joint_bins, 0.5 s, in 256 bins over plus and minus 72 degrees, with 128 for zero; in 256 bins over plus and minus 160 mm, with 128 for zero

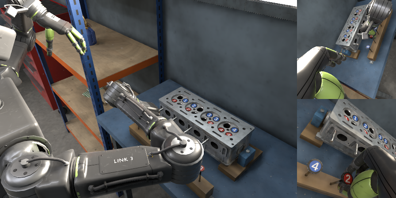R joints 87 31 -86 123 52 -99 96, 439 -72 109, 0 0 -100, 99 -14 0, 0, tips 15 34 124, 16 54 125, 6 44 67, -10 40 59, -21 40 53. L joints 104 57 -39 124 113 -104 38, 294 190 372, -1 -1 -100, -77 63 0, 96, tips 15 12 123, 21 -106 124, 4 -106 125, -13 -107 122, -28 -104 102. Torso joints 347. Base. Camera 75 -607 718, 46 66 -60, 79 -61 -6

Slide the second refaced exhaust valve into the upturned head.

146 127 136 120 150 124 121 1 128 129 127 128 128 128 128 128 127 128 129 127 128 129 127 128 128 128 128 128 128 128 255 128 128 128 128 128 128 128 128 128 128 128 128 128 128 128 128 128 128 128
